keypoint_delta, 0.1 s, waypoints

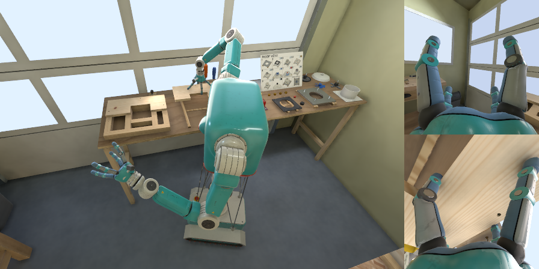R 5 809 1334, -1 100 0, -23 0 97, 123, tips 0 -68 124, 94 0 111, 0 68 124, -97 0 108. L -371 615 475, -80 -51 32, 60 -65 47, 126, tips 0 73 123, 73 0 123, 0 -73 123, -73 0 123. Base. Camera 910, 2 70 71, 100 -3 0

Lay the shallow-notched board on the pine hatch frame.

R469498471465500512534501489t500538501i494500506m500443496r505500505 L499499498502502503501502504 B500500500
